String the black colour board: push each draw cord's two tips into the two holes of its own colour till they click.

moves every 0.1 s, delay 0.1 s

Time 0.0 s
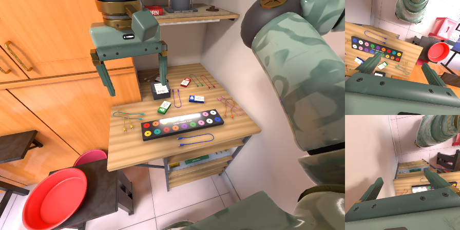C547 R607557293500600500406500465110e544516325 L479546315500600500406500465110e422499271 E480547

hold
B501500499
B504501495
R500500500 L500500500 B508502490
B512502485
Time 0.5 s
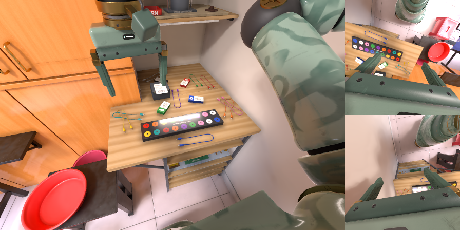C547 R607557293500600501406500465110e544516325 L479546315500600500406500465110e422499272 E480547

B516503481
B519504477
B522504473
B524504471
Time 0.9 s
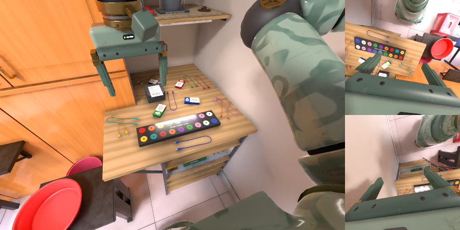C547 R607557293500600500406500465110e544516325 L479546315500600500406500465110e422499271 E480547

B526505468
B527506466
B528505465
B528505466
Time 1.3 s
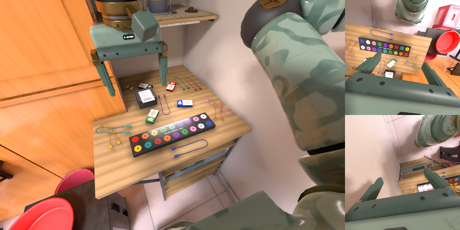C547 R607557293500600500406500465110e544516325 L479546315500600500406500465110e422499271 E480547

B528505467
B527505468
B525505470
B523504472
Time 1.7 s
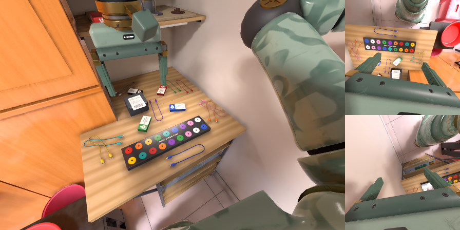C547 R607557293500600500406500465110e544516324 L479546315500600500406500465110e422499271 E480547

B520504476
B516503480
B512503484
R500499498 B509502489
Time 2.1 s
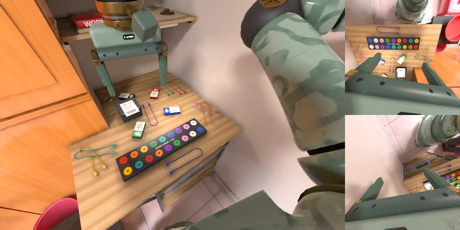C547 R607557293500600500406500465110e544516324 L479546315500600500406500465110e422499271 E480547

B506501494
hold
hold
hold
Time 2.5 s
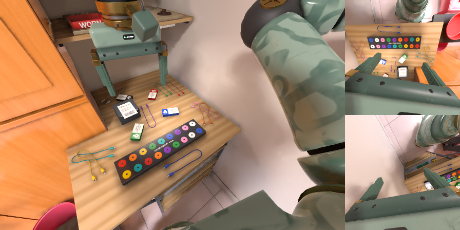C547 R607557293500600500406500465110e544516324 L479546315500600500406500465110e422499271 E480547

hold
hold
hold
hold
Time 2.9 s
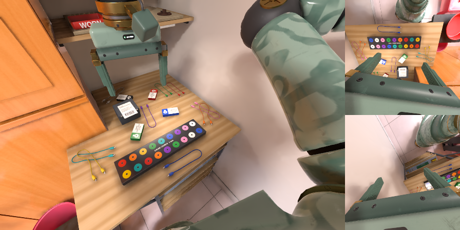C547 R607557293500600500406500465110e544516324 L479546315500600500406500465110e422499271 E480547

hold
L491510496499499500460
L481523494498498499460
L472534491495496498460
L467540489492494497460
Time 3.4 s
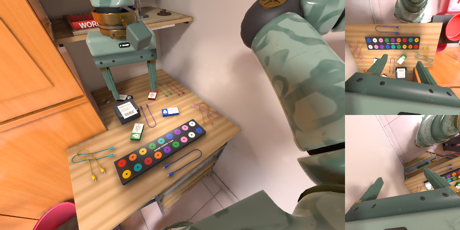C547 R607557293500600500406500465110e544516325 L474552314501600498407501463070e414503271 E480547

L464545488490492496460
L462547487489491495500
L461547487489491494500
L460548487489491494500
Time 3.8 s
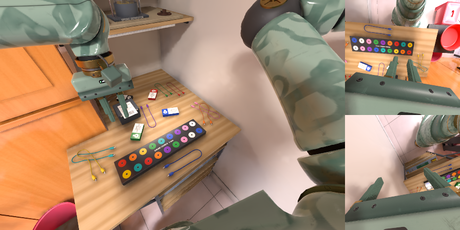C547 R607557293500600500406500465110e544516325 L459572309509598484412500452026e398517268 E480547

L462546487489491494500
L462546488490491494500
L462547488490491494500
L462547487490491493500
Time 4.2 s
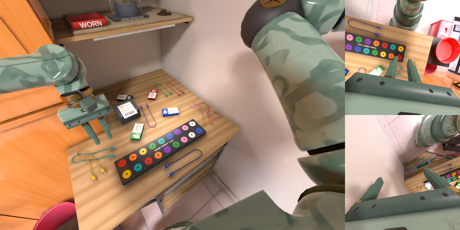C547 R607557293500600500406500465110e544516325 L443592304521593472419501441026e387531261 E480547

L462548487491491493500
L464547488491491493500
L468546489492491493500
L472546490493492493500
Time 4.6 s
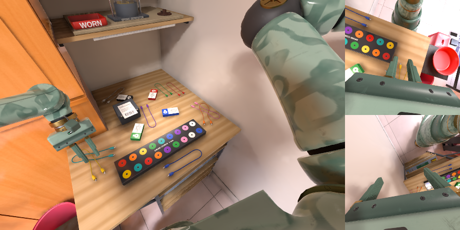C547 R607556293500600500406500465110e544516325 L427612299536586463428500430026e381546254 E480547

L477544492494493494500
L483539494495494495500
L490534496497496497500
L496529498
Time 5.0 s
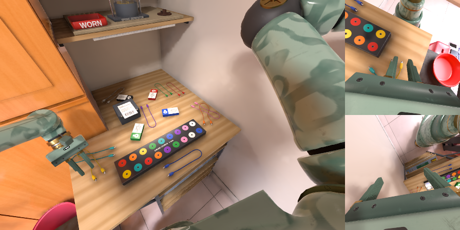C547 R607556293500600500406500465110e544516325 L418630296548578460436500424026e382558253 E480547

L499523499500500500500
L500516500
L500508500
L500502500
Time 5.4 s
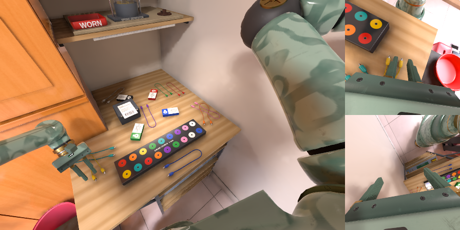C547 R607557293500600500406500465110e544516325 L417639296548578460436500423026e384562254 E480547

hold
hold
hold
L498506501500499500500
L497512502500498500500
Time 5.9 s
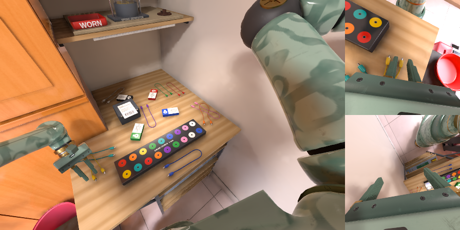C547 R607557293500600500406500465110e544516325 L417639296548578460436500423026e385563254 E480547

L498513501
L500510500
L500508499
L500506499
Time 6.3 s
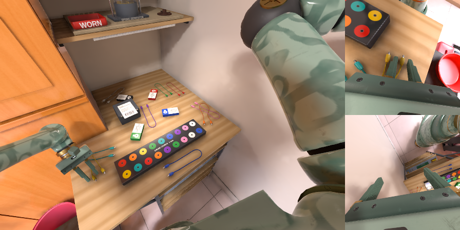C547 R607557293500600500406500465110e544516325 L417644296549578461437500422026e387566255 E480547

L500503500
hold
hold
L500502500500500500475
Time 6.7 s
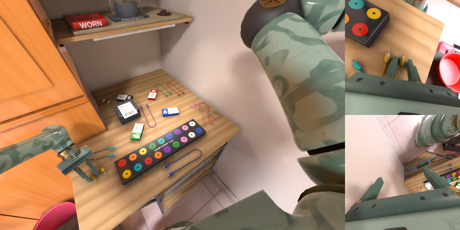C547 R607557293500600500406500465110e544516325 L416645296549578461437500422025e387566255 E480547

hold
hold
hold
hold
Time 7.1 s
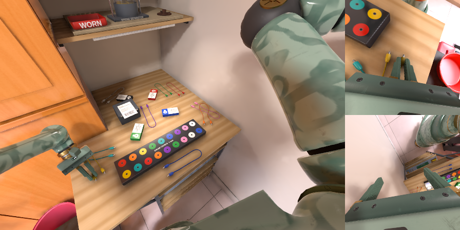C547 R607557293500600500406500465110e544516325 L416645297550577461437501422011e387566255 E480547

hold
L499492499502503501500
L499480500504505500500
L498465504507508499500
L497455506509510498500
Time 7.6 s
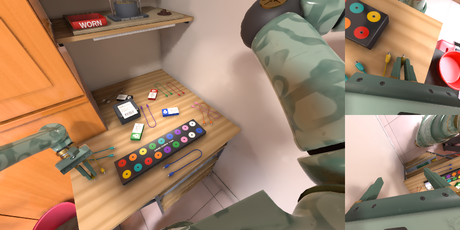C547 R607556293500600500406500465110e544516324 L416640296547579462434504425011e383561253 E480547

L495447509513512502500
L493442512517513506500
L492439514520512509500
L492438514522511510500
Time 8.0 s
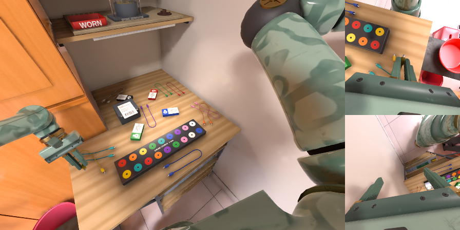C547 R607557293500600500406500465110e544516325 L414617301537589473421514440011e376547247 E480547

L492438514524509511500
L492438514525507513500
L492438514526505513500
L491437515527504513500
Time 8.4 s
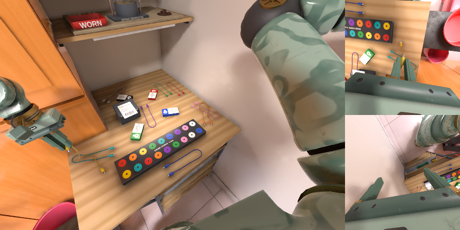C547 R607557293500600500406500465110e544516325 L410591307517598503412517456011e371535237 E480547

L491439515527503513500
L492439515527501513500
L492439515527500512500
L492439515527499512500
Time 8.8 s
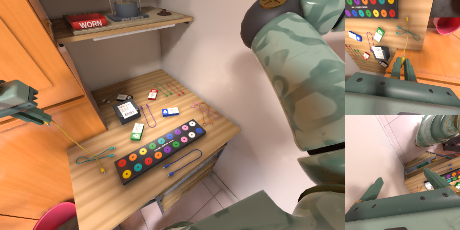C547 R607557293500600500406500465110e544516325 L407565313499591541407514465011e369528229 E480547

L494441518525498511500
L497441522524497510500
L503446529522497509500
L509452536520498508500
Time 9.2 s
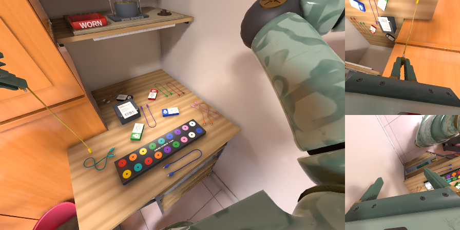C547 R607556293500600500406500465110e544516325 L404540321484570570406512467011e370523230 E480547

L518465544517499507500e516488534
L526479550514499506500
L531495550510500505500
L531509546507500505500
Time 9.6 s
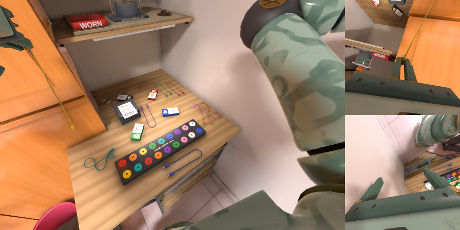C547 R607557293500600500406500465110e544516325 L412527340476550583406510467011e378520247 E480547

L526520536504500504500
L520527526501501504500
L514529515500501504500
L509529508
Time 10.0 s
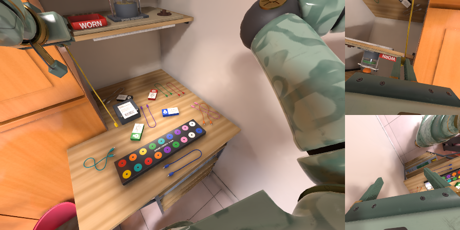C547 R607557293500600500406500465110e544516325 L422535354474545585405505468011e385524258 E480547

L506526504500501502500
L504523502499501502500e502507504
L502520500499501502500
L501517499499501502500
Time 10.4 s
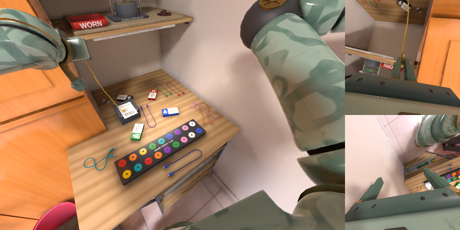C547 R607557293500600500406500465110e544516325 L424545356473544585405502469011e386528260 E480547

L501515498
L501513498499500501500
L501511498500500502500
L501510498
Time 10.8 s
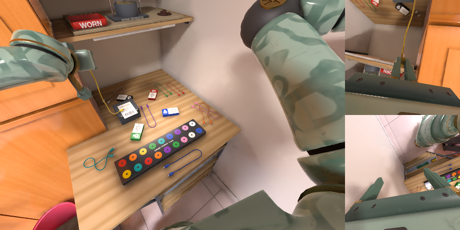C547 R607557293500600500406500465110e544516325 L425551355473545585405500470011e386531260 E480547

L501510497500501501500
L501511497499501501500
L502514496499501501500
L502516496500501502500
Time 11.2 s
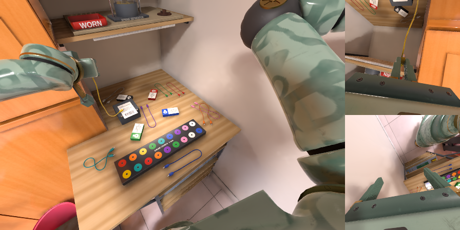C547 R607557293500600500406500465110e544516325 L425556355473545585404498471011e385533260 E480547

L503519494500502502500
L503522492499502502500e496508497
L505526489499503502500e497510497
L507530485499504502500e495514495
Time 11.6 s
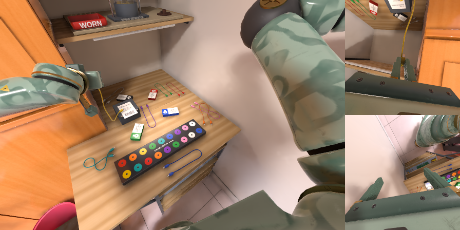C547 R607556293500600500406500465110e544516325 L426564352474544586404495473011e384537259 E480547

L509536479499505502500e494519493
L512541473499506501500e493522491
L515543466499508500500e492524487
L518544461498509500500e492525485
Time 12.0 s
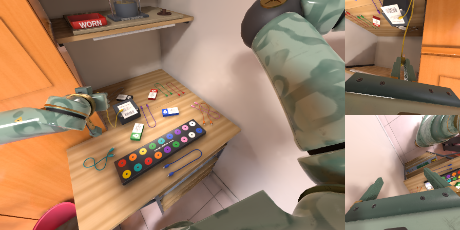C547 R607556293500600500406500465110e544516324 L431580343479545587402492481011e381546255 E480547

L519544457498509499500e493526484
L520543456497509497500e494526483
L521543455497508496500e495526483
L520541456496508497500e497524485
